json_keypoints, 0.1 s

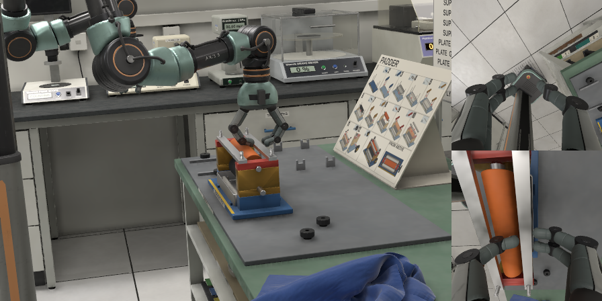R 416 -323 950, -1 0 -100, 95 -31 -1, 20, tips 0 -20 129, 12 17 130, -12 17 130. L 380 333 1017, 0 0 -100, 59 -81 0, 32, tips 0 25 146, 12 -24 147, -12 -24 147. Base. Camera -440 -1730 1332, 47 85 -23, 87 -49 -5
{"right": {"points": [416.7, -322.8, 1069.5, 396.7, -316.3, 949.7, 434.7, -328.7, 949.3], "thumb": [0.0, -19.6, 128.8], "index": [11.5, 17.5, 130.1], "middle": [-11.5, 17.4, 130.3]}, "left": {"points": [380.4, 333.3, 1137.2, 395.7, 312.2, 1017.2, 365.0, 354.6, 1017.2], "thumb": [0.0, 25.2, 145.8], "index": [11.5, -24.5, 146.8], "middle": [-11.5, -24.0, 146.6]}, "base": [0.0, 0.0, 0.000]}

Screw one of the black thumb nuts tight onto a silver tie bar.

{"right": {"points": [416.7, -322.7, 1072.2, 396.6, -316.2, 952.4, 434.8, -328.6, 952.0], "thumb": [0.0, -19.5, 128.8], "index": [11.5, 17.9, 130.0], "middle": [-11.5, 17.8, 130.2]}, "left": {"points": [380.6, 333.4, 1137.2, 395.8, 312.3, 1017.1, 365.1, 354.6, 1017.2], "thumb": [0.0, 25.2, 145.9], "index": [11.5, -25.1, 146.8], "middle": [-11.5, -24.2, 146.6]}}
